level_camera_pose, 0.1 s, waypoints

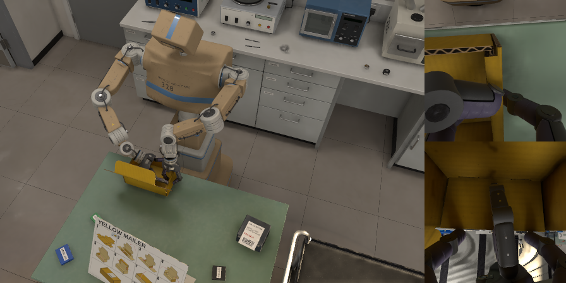R -192 1558 997, 85 45 -29, 33 0 95, 75, tips 0 -46 146, 0 46 147. L -182 1619 991, -1 98 -18, 94 -5 -34, 5, tips 0 10 144, 0 -11 144. Base. Camera 2506, 1 79 61, 100 -1 0
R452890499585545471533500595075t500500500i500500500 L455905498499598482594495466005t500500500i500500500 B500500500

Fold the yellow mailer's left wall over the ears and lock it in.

R452890499583548472533500595080t500496500 L454905498498598483594496466000t500492497i500507497
